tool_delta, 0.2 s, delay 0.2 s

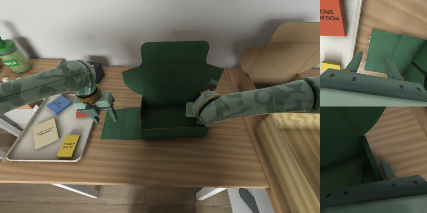R 154 462 339, 12 82 56, 99 -5 -14, 42. L -207 456 303, 7 100 -1, 100 -7 5, 60. Base. Head 0 52. Camera 491, 0 78 62, 100 0 0

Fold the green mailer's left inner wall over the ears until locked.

R494498510499504502500 L501502514501501499500 B500500500 E499500
